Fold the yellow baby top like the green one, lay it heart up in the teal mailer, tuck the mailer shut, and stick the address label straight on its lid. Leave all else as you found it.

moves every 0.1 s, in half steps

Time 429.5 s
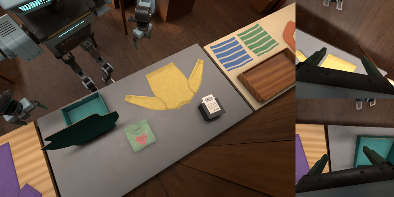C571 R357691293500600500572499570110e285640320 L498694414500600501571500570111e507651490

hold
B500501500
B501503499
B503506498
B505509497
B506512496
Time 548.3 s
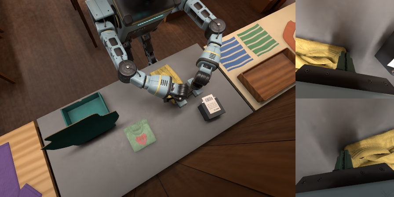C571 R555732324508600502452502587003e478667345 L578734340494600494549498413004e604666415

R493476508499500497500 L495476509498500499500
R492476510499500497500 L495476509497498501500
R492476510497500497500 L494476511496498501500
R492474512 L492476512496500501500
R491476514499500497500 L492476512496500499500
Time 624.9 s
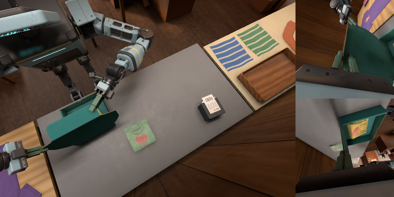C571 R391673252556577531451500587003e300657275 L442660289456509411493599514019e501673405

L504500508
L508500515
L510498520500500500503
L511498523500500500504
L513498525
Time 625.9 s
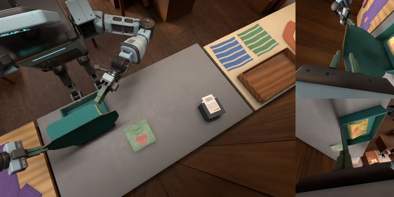C571 R391673252556577531451500587003e299657275 L448659299455509411494599514027e503668418

L506498508499506489500
L504498506499508483500
L505498504499510478500
L507498504497510476500
L504498506497512476500
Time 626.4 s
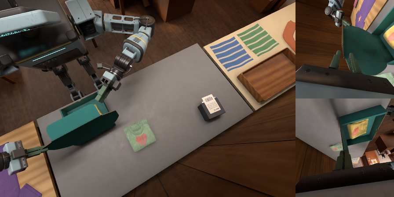C571 R391673252556577532451500587003e300657275 L449658301450516415512599512027e503665419

L504500506497512476500
L505498504497512476500
L505496504497514476500
L505498504498514474500
L508498503496512473500
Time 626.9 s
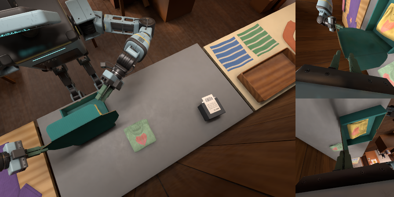C571 R391673252556577532451500587003e300657275 L450658303445527421535593507027e503665417

L508496503496512473500
L506496502498514474500
L506496500498514474500
L508498501499514472500
L508496501497514472500
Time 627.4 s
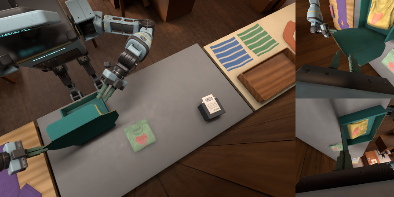C571 R391673252556577532451500587003e300657275 L452657303443539428558582498027e503664413

L508496501497514472503
L509498499499512472500e499482483
L509498499499514472500e499480483
L509498499497514472500
L509498499497514472500
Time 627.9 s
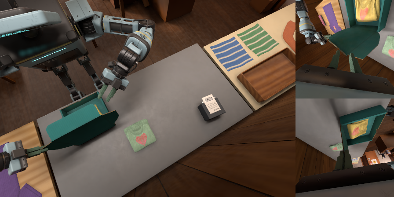C571 R391673252556577531451500587003e300657275 L454656303446552434576564488030e503660408

L509498497497514472500
L509498497499514472500
L509498497498514474500
L509498497496514473500
L511500497497514472500
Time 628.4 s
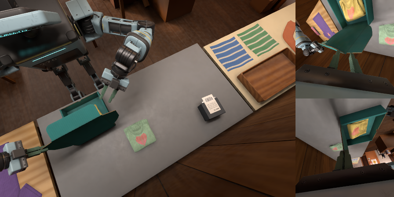C571 R391673252556577531451500587003e300657275 L457655302452563439587543475030e502656402

L511500497499514472500
L512500496499512472500
L510500495496512473500
L512500496496514473500
L511502497498514474500
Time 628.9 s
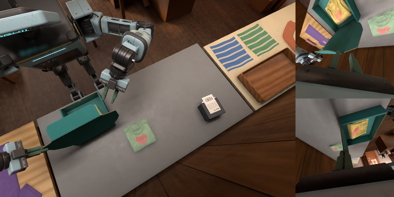C571 R391673252556577531451500587003e300657275 L460655301461573443591519463030e501653398

L510502495501520479500
L510502495503524486500
L513504494502524488500
L513502492501524490500e492492479
L508502494502516494500e494488485
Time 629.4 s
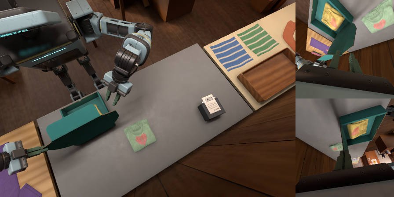C571 R391673252556577532451500587003e300657275 L463656300459578452583509444030e499651392

Le497492495
hold
hold
hold
hold
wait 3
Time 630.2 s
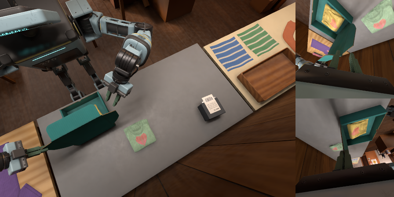C571 R391673252556577532451500587003e299657275 L463656300459578453582509444030e499650392

L508502496502510494500
L515504492501520490500
L516504489501524490500
L515504488503522491500
L514504490503522491500
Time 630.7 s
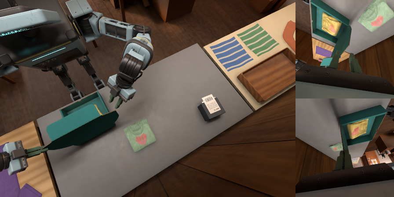C571 R391673252556577532451500587003e299657275 L466657297458582462572504430030e497649387

L511504491501522490500
L511506493501522490500
L510506495501520490500
L507506498503518491500
L504506499503516492500
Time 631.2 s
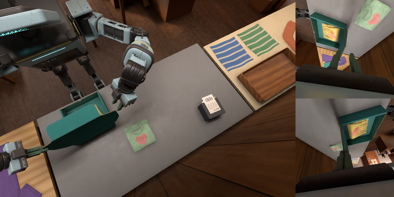C571 R391673252556577532451500587003e299657275 L469658296459586471557500418030e493648381

L499510496502514494500
L496514494501510496500
L494518494501506498500
L492520491501506498500
L491522491501506498500
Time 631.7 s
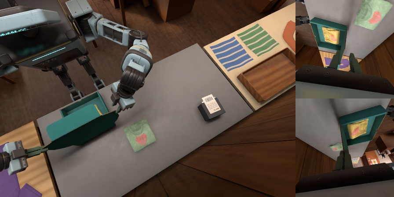C571 R391673252556577532451500587003e299657275 L467663294459588476550500413030e492648377

L492520491501506498500
L495510496
L498502499
hold
hold
R500500500500500500510 L498504499
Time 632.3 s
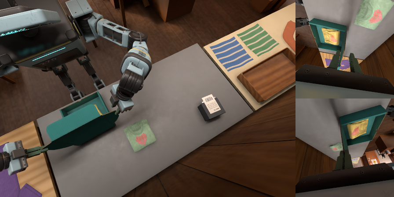C571 R391673252556577532451500587003e299657275 L466665294459588477548499412030e491650376

L496508501500500500497
R500500500499500504500 L494510500
R500500500496500505500 L492510499500498500500
R500500500496500507500 L492512497
R500500500496500507500 L492514497500500500496
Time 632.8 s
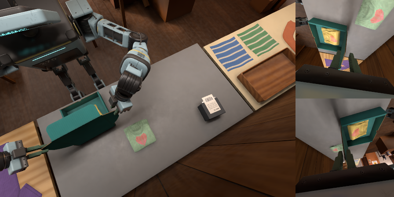C571 R391673252553579530451500587013e300656275 L465667293459588476549499413027e492651377

R502500501495500509500 L492516497
R502500501494500511500 L492516497500500500497
R499500502494500511500 L493514496
R500500500495500509500 L493514496
R500500500495500509500 L492514497
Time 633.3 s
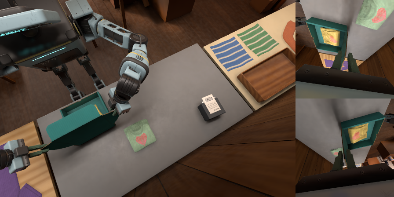C571 R391673252546585526451500587013e303653275 L463671292459588477549499413020e492653376

R500500500495500509500 L492514497500500500497
R500500500496500507500 L495510496e501498503
R500500500496500505500e502488501 L497508497
R500500500499500504500e499490502 L499504497
hold
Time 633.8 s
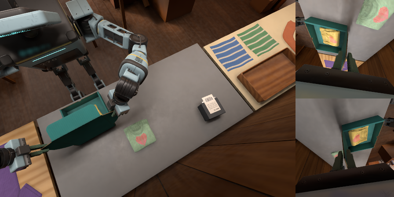C571 R391673252541588523451500587013e304651275 L461674292459588477549499413017e492654376

hold
R500500500500500500496 L500500500500500500496
hold
L500500500500500500497
hold
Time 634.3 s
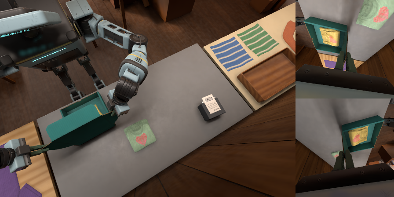C571 R391673252541588523451500587007e305651275 L461674292459588476549499413009e492654376

R500500500500500500497 L500500500500500500497
hold
L500500500500500500497
hold
hold
